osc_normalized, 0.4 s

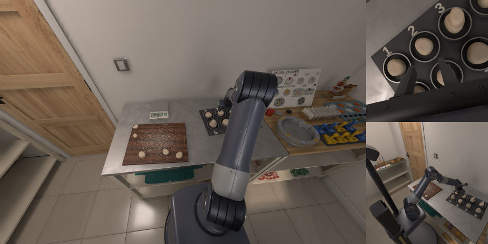R 611 -268 103, 40 -15 -90, -35 -94 0, 44. Base. Head -10 48. Camera 19 139 707, 66 -12 -74, -18 -98 0

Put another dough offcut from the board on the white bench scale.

[-0.253, 0.536, -0.005, 0.000, 0.003, 0.352, 0.20, 0.000, 0.000, 0.000, 0.000, 0.000]
